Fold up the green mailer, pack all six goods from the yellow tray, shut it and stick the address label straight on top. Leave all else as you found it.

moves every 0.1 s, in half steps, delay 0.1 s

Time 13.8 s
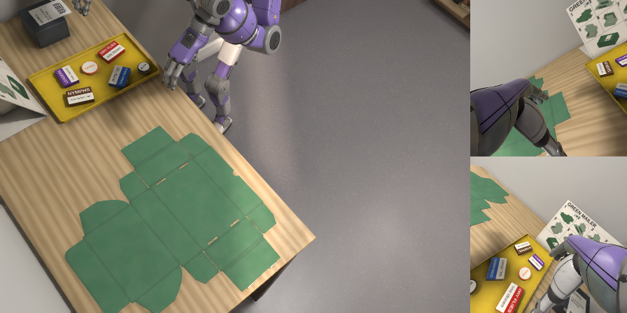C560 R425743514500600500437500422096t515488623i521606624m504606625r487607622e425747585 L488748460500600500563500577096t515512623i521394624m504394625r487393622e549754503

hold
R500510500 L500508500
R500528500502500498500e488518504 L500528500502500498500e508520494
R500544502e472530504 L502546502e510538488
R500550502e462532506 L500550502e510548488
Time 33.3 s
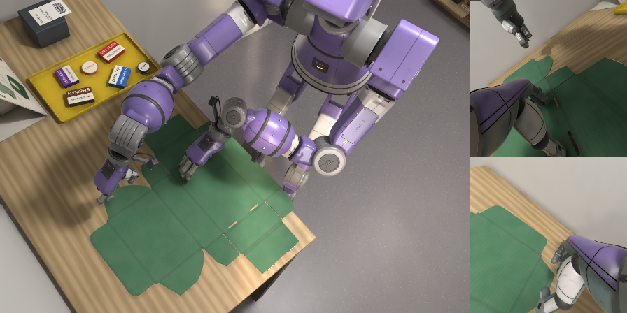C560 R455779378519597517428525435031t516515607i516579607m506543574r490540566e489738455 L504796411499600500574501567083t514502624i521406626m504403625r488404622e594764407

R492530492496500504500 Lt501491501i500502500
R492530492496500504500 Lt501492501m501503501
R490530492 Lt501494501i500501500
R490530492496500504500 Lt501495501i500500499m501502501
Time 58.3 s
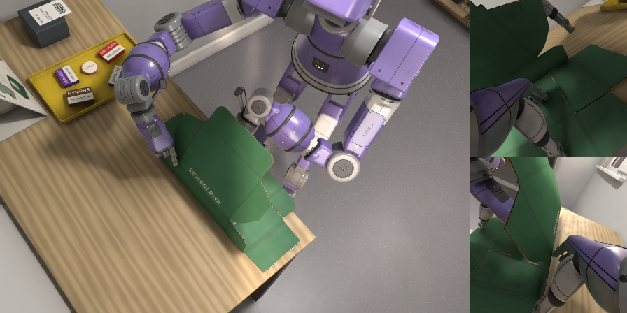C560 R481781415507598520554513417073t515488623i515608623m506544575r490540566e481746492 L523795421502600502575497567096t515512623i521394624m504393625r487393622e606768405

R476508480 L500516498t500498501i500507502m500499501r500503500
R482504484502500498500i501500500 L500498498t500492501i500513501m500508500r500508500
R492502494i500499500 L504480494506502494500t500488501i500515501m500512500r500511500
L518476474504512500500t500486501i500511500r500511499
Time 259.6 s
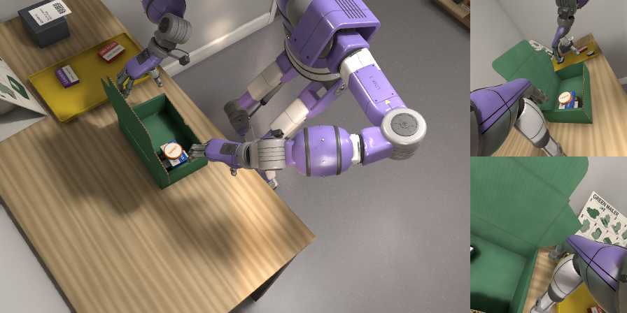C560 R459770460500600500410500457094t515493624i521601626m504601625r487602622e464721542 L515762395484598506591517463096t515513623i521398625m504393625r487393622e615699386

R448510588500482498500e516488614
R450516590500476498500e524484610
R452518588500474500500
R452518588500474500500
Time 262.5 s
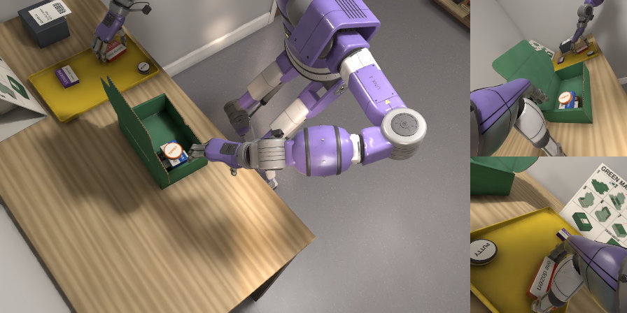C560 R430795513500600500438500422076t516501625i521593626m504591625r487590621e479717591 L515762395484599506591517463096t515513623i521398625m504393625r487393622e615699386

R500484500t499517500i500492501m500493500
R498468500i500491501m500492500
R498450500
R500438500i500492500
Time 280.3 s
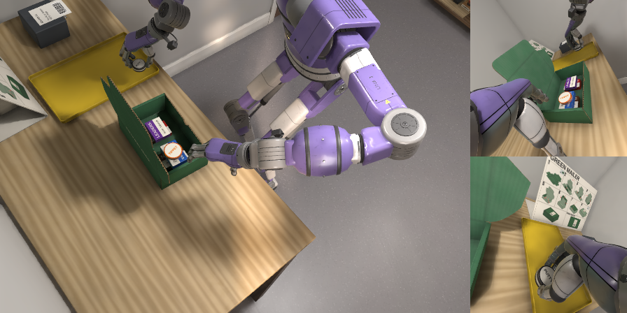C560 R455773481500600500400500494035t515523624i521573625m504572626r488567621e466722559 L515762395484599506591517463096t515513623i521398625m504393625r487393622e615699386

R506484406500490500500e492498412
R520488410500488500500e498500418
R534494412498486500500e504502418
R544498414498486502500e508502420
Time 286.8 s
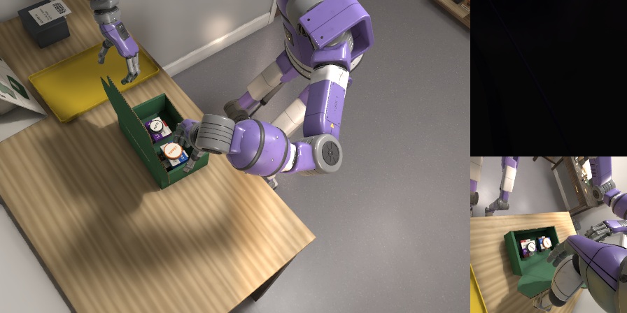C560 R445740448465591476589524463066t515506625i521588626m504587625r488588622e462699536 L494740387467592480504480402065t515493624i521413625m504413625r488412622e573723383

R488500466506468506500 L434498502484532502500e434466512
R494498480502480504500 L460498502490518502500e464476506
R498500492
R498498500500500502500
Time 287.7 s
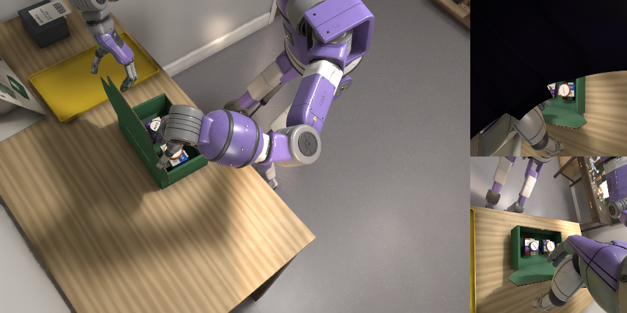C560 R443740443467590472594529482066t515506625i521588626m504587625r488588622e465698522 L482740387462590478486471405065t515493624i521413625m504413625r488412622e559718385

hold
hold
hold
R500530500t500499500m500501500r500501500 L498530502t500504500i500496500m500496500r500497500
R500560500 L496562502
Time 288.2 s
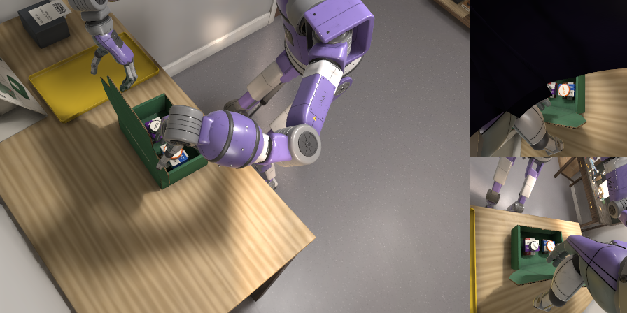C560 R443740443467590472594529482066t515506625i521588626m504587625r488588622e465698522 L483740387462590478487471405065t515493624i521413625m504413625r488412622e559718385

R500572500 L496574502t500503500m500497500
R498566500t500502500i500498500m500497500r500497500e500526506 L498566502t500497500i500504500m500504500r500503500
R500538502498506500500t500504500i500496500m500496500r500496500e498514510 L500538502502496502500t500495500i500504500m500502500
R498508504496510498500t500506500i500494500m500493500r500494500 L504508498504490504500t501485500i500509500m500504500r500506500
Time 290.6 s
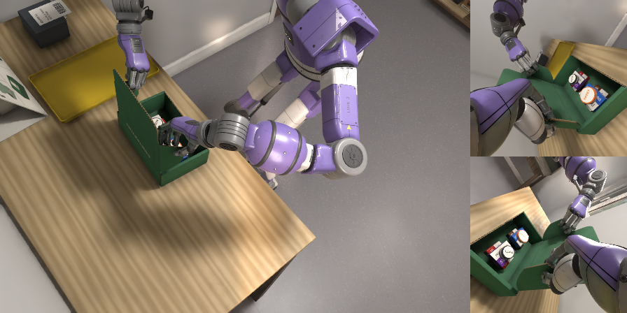C560 R454751445465588469556493417000t520546620i525557624m505558623r488565620e463709552 L488751398459588477559506420000t515465621i520453620m505446622r488426621e591728384

R508500486490524494500i495480491m500494498r500498500 L490498510510476508500t501485495i499514495m500507499r500503500
R508498486490524494500 L490500512510476508500t501482494i498514495m500508499r500503500e508498500
R508498486488524492500 L490500512510476508500t501479492i497515494m500508498r500503500
R506498488488524492500t502524486i501478489m500493497r500498500 L490500510510476508500t502475490i497517492m500509497r500503500
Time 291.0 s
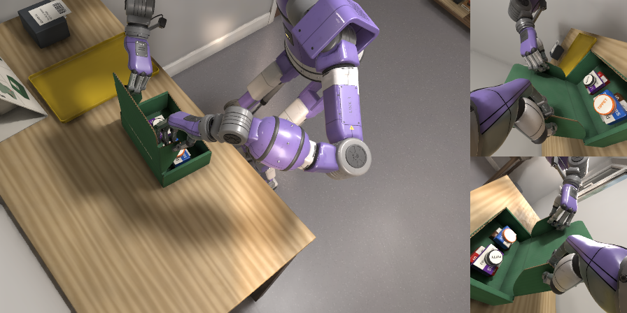C560 R457751442464588468539484409000t517547620i518558624m504558624r488562620e463710552 L486751401458588476573517433000t516467622i521455622m505451623r488430621e593728384

R504498486490524492500 L488500508512476508500t502477491i499515492m500507496r500503500
R502500486490526492500 L488500506512474508500t503474489i498516490m501507496r500503499
R504500484488528492500t501524487i498477489r500498500 L488500508512472508500t503470487i498518489r500504499
R504500484488526494500 L486500508510474508500i498519489m502507496
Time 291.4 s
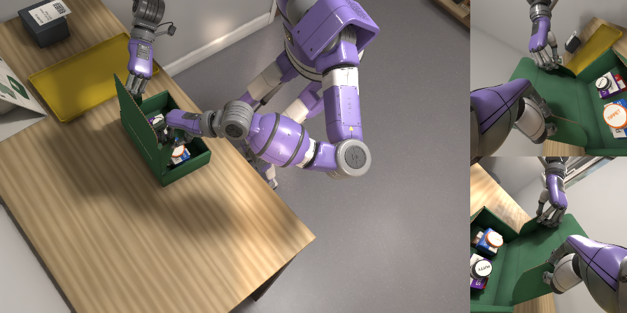C560 R457751439463587468520474406000t518547620i523557625m504558624r488560620e463715551 L483751402458587476583526450000t515468623i520456623m503453624r488435621e593730385

R504498484488526492500 L486502508510474508500t504467485i497522487m502511495r500500501
R502498486490524492500t501519490i499483492m501494497 L490502508510476508500t504475491i498518490m501508496
R502496500496508498500t501507497i500494498m500498499r500499500e502506500 L502500500506492504500t502491498i499506497m500503499r500499500
R498494518502492502500t502500500i501501500m500500499r500500499 L516498490498508498500t502499500i500500499m500500499
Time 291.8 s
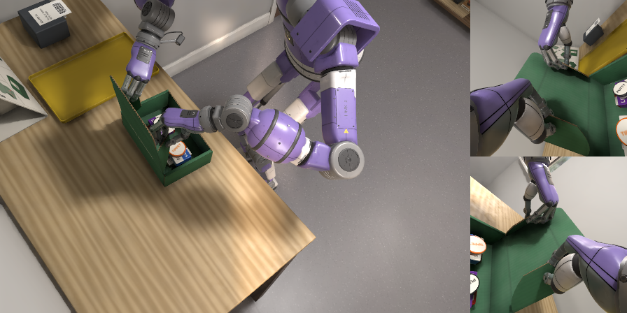C560 R457751436462587469499466406000t515546620i520557625m504558625r489560621e464722548 L481750403457586474589535469000t512467623i521456623m504454625r489438620e592736387

R488494526508482506500t502500500i501501500m500501500r500500499 L522498480492518494500t502500500i500499500m500499499r500499499
R480496526510478506500m500499499r500498499 L518498474490520492500t503498499i501500500m500502498r500501500
R484496516506486504500t501501499i500501500m500499500r500498499 L510498478494514494500t503498499i500499500m500502498r500499500
Rt501499499i500504500m500502499r500500499 L504498490t504500499i500496500m500500498r500496500
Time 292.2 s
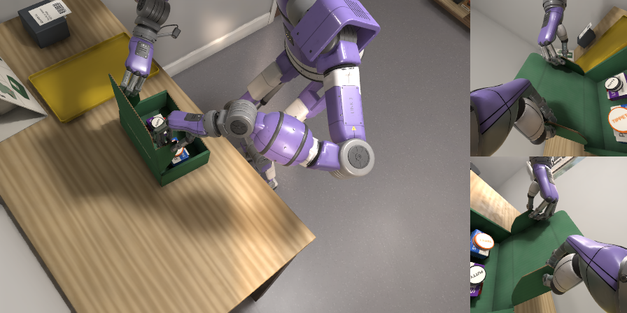C560 R455750441463587468511470405001t516543621i521558625m504561625r488565622e464717553 L484750400457587475586530459003t510471623i520456623m503450625r488437620e596730385

Rt501487501i500511500m500509499r500505499 Lt506505500i500484502m500489499r500490501
R498500502t501481502i500511500m500513499r499510499 Lt507512501i500481503m500481500r500484502
Rt500479502m500509500 Lt506513501i501479502m501481499
Rt500483502m501503501r499505500 Lt504511501m500487501r500494501
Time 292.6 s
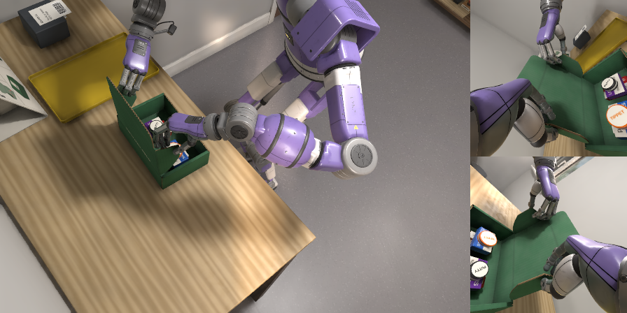C560 R454749441463587468513471405021t516531622i521567625m503568624r488570621e464716554 L485750399457587475585529456021t515477623i521443625m503440624r488427621e597728385

Rt500488501m501499501r500499501 Lt502507500m501496501r499498500
Rt500497501i500504501m500502501r500500501 Lt500506500i500494500m501497501r499496500
Rt499503500m500502500r500499500 Lt498500500r499495500
R500494500t500506500i500498500m500498500r500497500 L500496500t497493500i500501500m500502500r500502500
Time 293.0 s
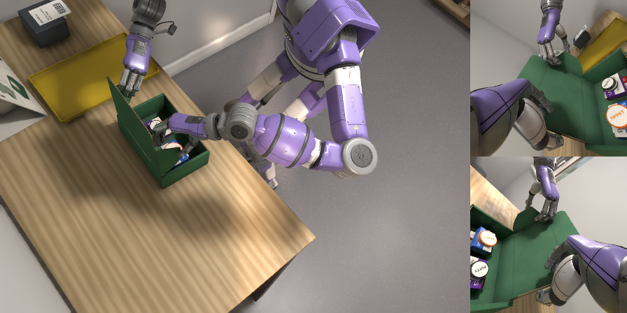C560 R454750442463587468513471405042t515514624i521571625m504572626r488574622e464716554 L485750399457587475585529457045t518489624i521430625m504428625r488420622e597728385

R500470500t500506499i500497499m500497499r500492500 L500470500t498486500r500511500
R500442500t501517497i499490498m500494498e494460500 L500442500t500490500m500502500r500514500
R502432500t502528492i499485496m500492497 L500432500t502479496i499510497m500504498
R502432500t503532490i499482495m500490497r500502500 L500434500t503466489i499521494m500511497r500502500
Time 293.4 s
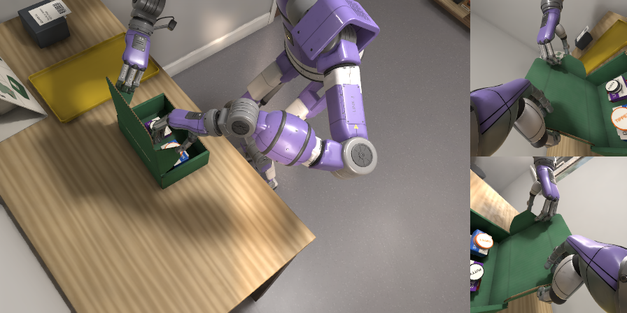C560 R454743441463587468513471405032t515522623i521569625m504570625r488568622e463712554 L485743399457587475585529457035t515480624i521430625m504430625r487428622e595727384

R500460500t502519494i500489497m500493499 L500460500i499518495
R498486500t498481507i501513504m500506503 L500486500t498511504i500491503m500497502
Lt498521507
R500500500m500507502
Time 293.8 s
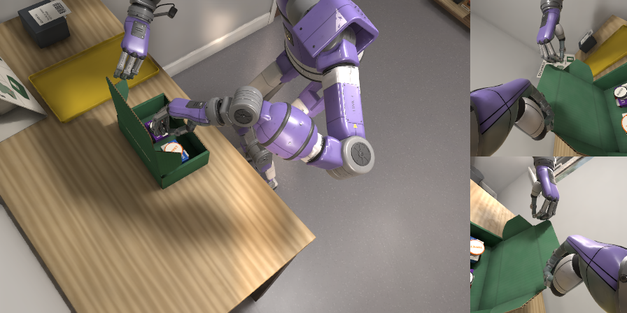C560 R454734442463587468513471405001t517544619i521558623m504562623r488570622e462706554 L485734399458587475585529457000t516456618i520443622m504438623r487430622e593725383

Rt500492501
hold
R496500502498502496500 L498492498504496500500t500503500i500498500m500498500r500498500
R486498508496510484500 L498472492514484498500t500508500i500492500m500492500r500493500
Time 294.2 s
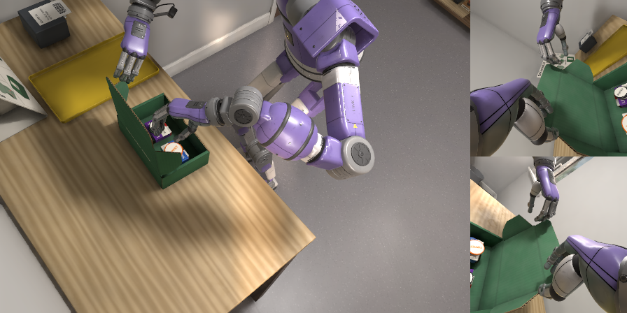C560 R454734442463587468513471405030t515524624i521570626m504569625r488570622e462706554 L485734399458587475585529457029t515475624i521431626m504431626r487430622e593725383

R478498514496518474500 L498454488524476496500
R476498518496522470500 L496452486526474494500
R478500516494520468500 L488458480526474494500i500499500m500499500
R478500514494520468500 L476464472526474494500t500506500i500495500m500495500r500494500
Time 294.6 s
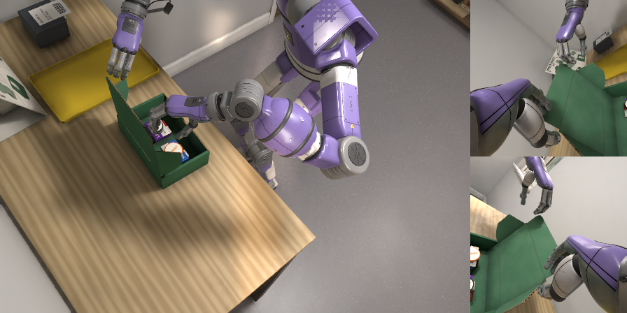C560 R451734444474591469497467406030t515524624i521570626m504569625r488570622e463707556 L485726396463591482591532475044t515482624i521423626m504423626r487423622e588724382

R478498510494520470500 L464472466526472494500t500511500i500490500m500490500r500489500
R478500504494520470500 L458478462526472494500
R478500500494522470500 L454478460526472496500
R478502496496520470500 L454482464526474496500
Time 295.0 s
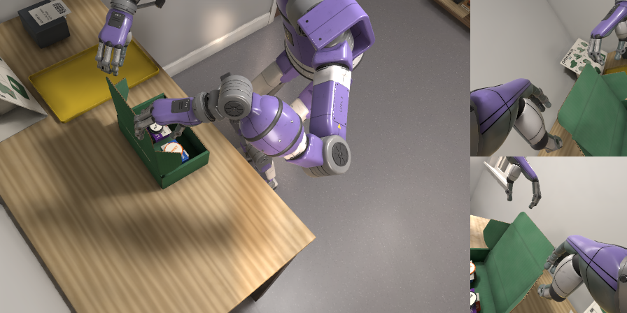C560 R447734446492594468474467409030t515524624i521570626m504569625r488570622e463709557 L478720390470595495595530501062t515491624i521415626m504415626r487414622e576723382

R478502494496520470500 L454486474524474494500
R480502494494520470500e498496490 L454492492524474494500
R480502494494520470500e500500494 L452498508526472496500
R484502494494520472500 L452502520526472496500
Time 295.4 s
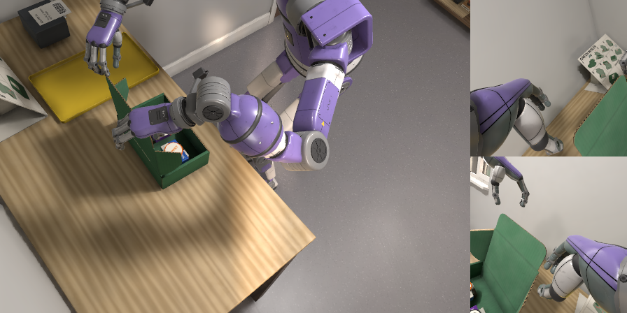C560 R443734445509593464453472416030t515524624i521570626m504569625r488570622e463710555 L468717385474596509594523525065t515493624i521413626m504413626r487412622e563721384

R488504492496520472500 L452506526524474494500
R492504490496520470500 L452506530524474494500
R494504490494520470500 L454506530524472496500
R496504490494522470500 L454508534526472496500
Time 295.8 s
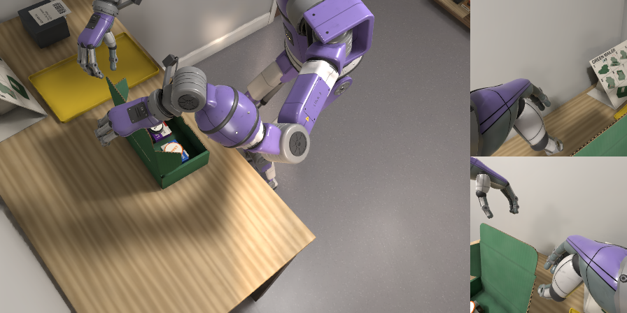C560 R441735443523588459436482425030t515524624i521570626m504569625r488570622e463711553 L457717391475594523587512547065t515494624i521413626m504413626r487412622e551720389

R496504490494522470500 L452510542524476496500
R498506490494520470500 L450514554520478496500
R502512488496516474500 L448516566518480496500
R510526480 L446518578516484498500
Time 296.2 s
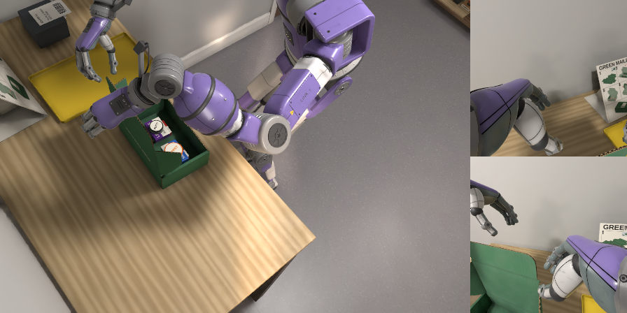C560 R440735440536579450422496437030t515524624i521570626m504569625r488570622e463713551 L447720400472590535577499564065t515494624i521413626m504413626r487412622e540721395

R518538472500502498500 L454516570512488498500e460500534
R522544470e500514482 L476510538
R520536474 L494502508
R510518486
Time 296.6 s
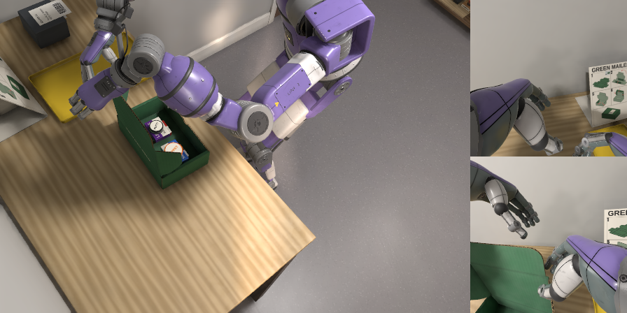C560 R444743435539577449420500440030t515524624i521570626m504569625r488570622e463716547 L437723414471587540570491571065t515494624i521413626m504413626r487412622e532721402

hold
hold
Rt500505500i500495500m500496500r500495500
Rt500506500i500494500m500495500
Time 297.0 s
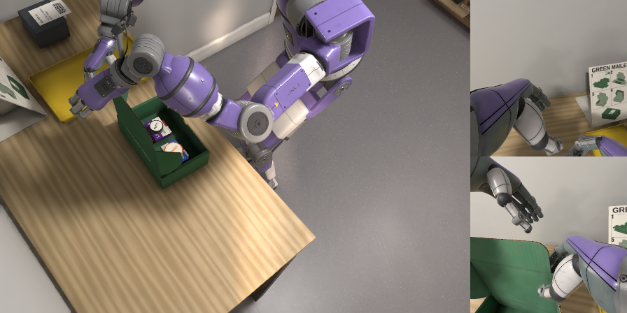C560 R445745433538577449420500440030t515524624i521570626m504569625r488570622e463717546 L437723414470587540570491571065t515494624i521413626m504413626r487412622e532721402

Ri500494500m500495500r500494500
Rt500505500i500494500m500495500r500494500
Rt500504500i500494500m500495500r500494500
Rt500504500i500494500m500495500r500494500
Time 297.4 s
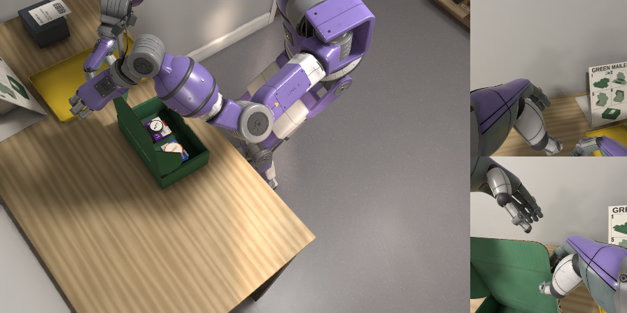C560 R445745433538577449420500440018t515530624i521563626m504564625r488563622e463717546 L437723414470587540570492571065t515494624i521413626m504413626r487412622e532721402

Rt500504500i500493500m500495500r500494500
Rt500504500i500493500m500495500r500494500
Rt500504500i500493499m500495500r500494500
Rt500505500m500495500r500495500
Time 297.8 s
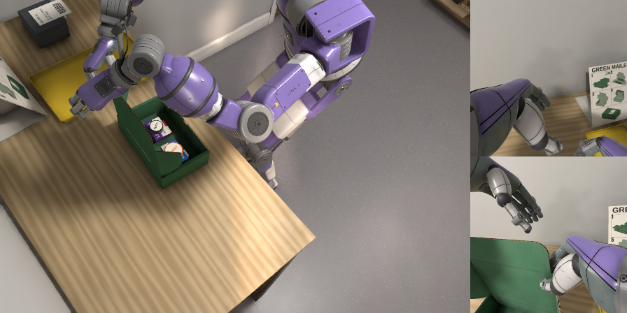C560 R445745433538577449420500440006t515535624i521555626m504557625r488556622e463717546 L437723414470587540570492571065t515494624i521413626m504413626r487412622e532721402

Rt500503500i500498499m500495500
Rt501512496i499492497m500498498r500495499
Rt503525488i498484493m500495496
Rt505536479i497477488m501492494
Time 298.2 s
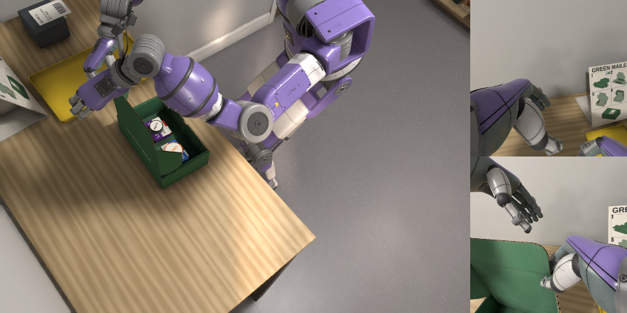C560 R445745433538577449420500440000t516538625i521552626m504552625r487550622e463717546 L437723414470587540570492571065t515494624i521413626m504413626r487412622e532721402

Rt504534481i498476488m501491495
Ri498475487m501490495
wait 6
R502498500
hold
hold
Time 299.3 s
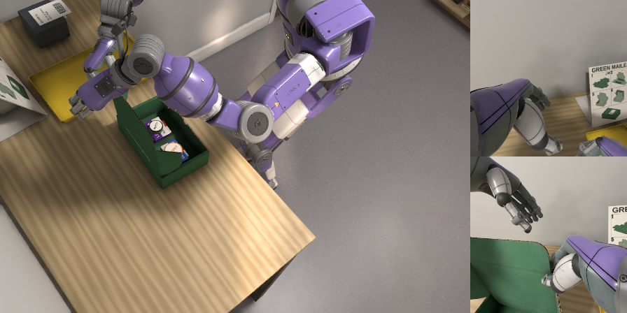C560 R445745433538577448420500440000t516540623i521552626m505552624r487547621e463717546 L437723414470587540570492571065t515494624i521413626m504413626r487412622e532721402

hold
R500504500
R500508500
R500512502
R500514502
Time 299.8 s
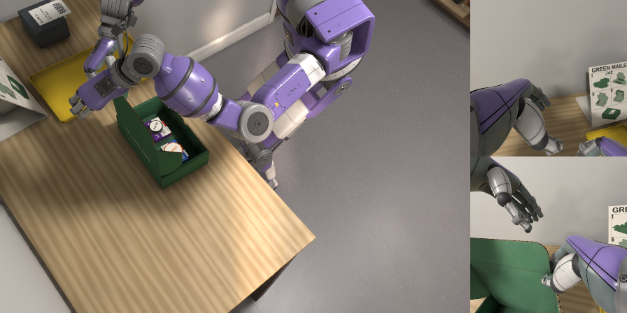C560 R445745433538577448420500440000t516540623i521552626m505552624r487547621e463718546 L437723414470587540570492571065t515494624i521413626m504413626r487412622e532721402

R500516500
hold
hold
L498518506
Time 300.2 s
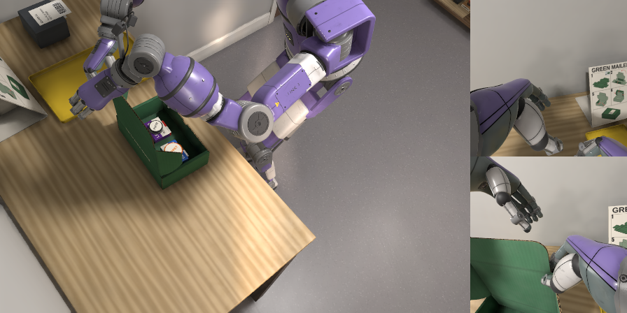C560 R445745433538576448420499440000t516541623i522552626m505552624r487547621e463718546 L437723414470587540570492571065t515494624i521413626m504413626r487412622e532721402

R502516502 L496534512
L494542514
L496538514502500500500
L506526516504502496500
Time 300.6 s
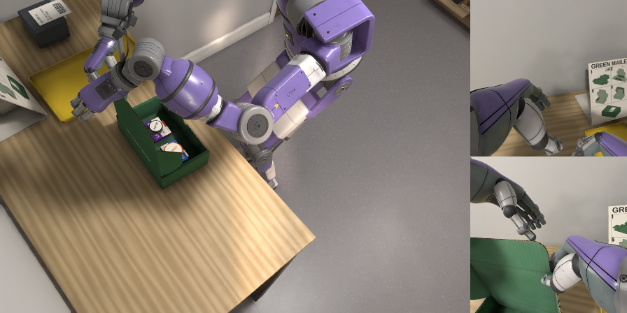C560 R445745433538576448420499440000t516541623i522552626m505552624r487547621e463718546 L437728416470587540570492571065t515494624i521413626m504413626r487412622e532725403

L514508516506504494500t500499500i500501500m500501500r500501500
L518500516508506494500
L520500516508506494500t500499500r500502500
Ri497474487m500491496 L520502516506504494500i500501500m500501500
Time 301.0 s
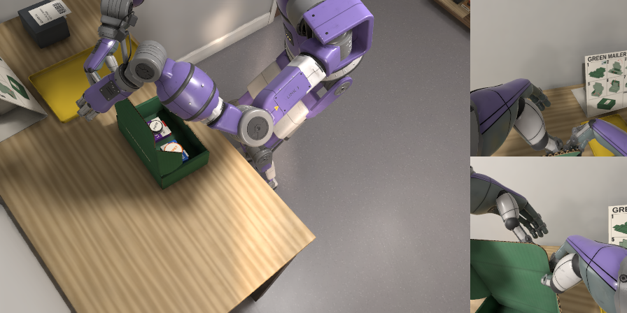C560 R445745433538576448420499440000t516540623i522552626m505552624r487547621e463718546 L440732420474586544572486568062t515491624i521414626m504414626r487413622e533727403

L520504518506504494500t500501500i500502500m500502500r500502500
L522508518506506494500
Ri497476487m500494496 L520512518506506494500t500503500m500502500r500502500
L520518518506506494500i500501500
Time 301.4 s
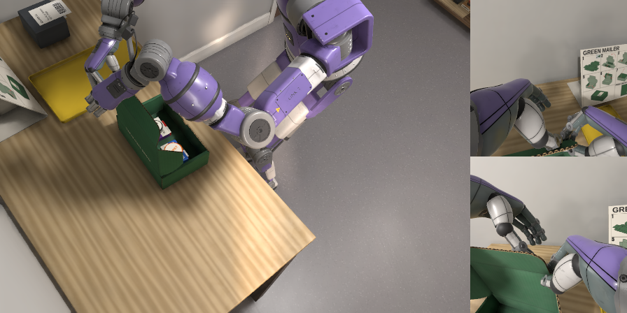C560 R446745434538576448420499440000t516538624i521550625m504551624r487547621e463718547 L444732424479585549573480565055t516485624i521416626m504415626r487415622e535729402

L520526520506506494500t498507500i500502500m500502500r500502500
Rt504536481i497478488m501495498 L518532518504504494500t497509500
Ri497479489r501496498 L516534516504502496500t496511501
L510528512502502496500t495514501
